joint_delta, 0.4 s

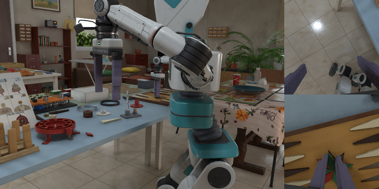R joints 75 114 -84 87 97 -82 -61, 201 -686 47, 0 0 -100, 55 -83 0, 19. L joints 146 74 -115 101 -69 115 -117, 360 420 271, 0 0 -100, 56 -83 0, 128. Torso joints 289. Base. Camera 201 1207 427, 6 -98 -20, -100 -6 3

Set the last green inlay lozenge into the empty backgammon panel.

R499499496501500506503490 B500500500
